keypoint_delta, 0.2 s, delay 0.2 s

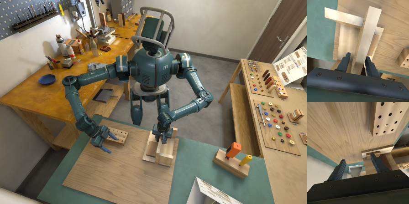R -197 823 401, 58 80 -14, 23 1 97, 74. L 90 837 452, 0 100 -1, -97 0 23, 44. Base. Camera 978, 4 74 67, 100 -5 0

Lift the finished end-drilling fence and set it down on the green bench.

R500500500 L500500500539500491461500509 B500500500
